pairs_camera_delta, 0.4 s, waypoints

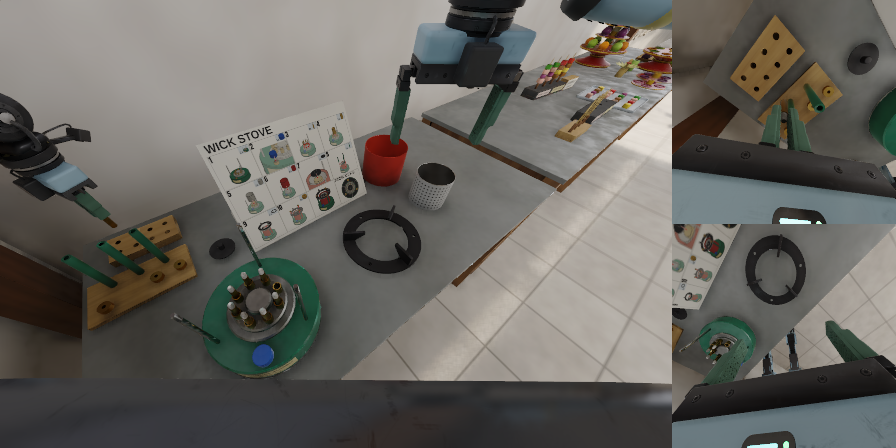R 149 -133 332, 0 64 77, 100 0 0, 110. L -517 -27 487, -1 63 77, 92 31 -24, 11. Base. Camera 543, 0 -64 -77

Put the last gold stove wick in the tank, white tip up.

R: position x=+0 y=+0 z=+0 | L: position x=+128 y=+1 z=-67 rotation rx=-0.4 ry=-9.3 rz=-11.7 grip=-5 | base forward=+0 left=+0 turn_left=+0.0
